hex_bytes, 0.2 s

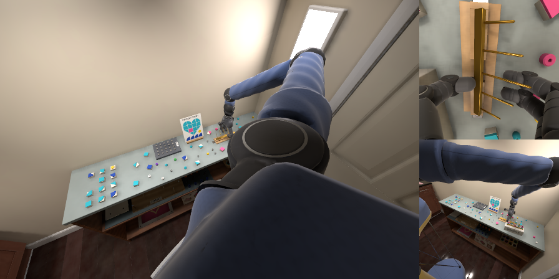R 136 853 824, 1 100 0, -43 0 90, 40, tips 0 -33 158, 15 30 161, -15 30 161. Base. Head -58 48. Camera 879, 0 75 66, 100 0 0

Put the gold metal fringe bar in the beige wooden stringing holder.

7F47E27A182080F7FFBC1800800800800800800800800800800800800800800
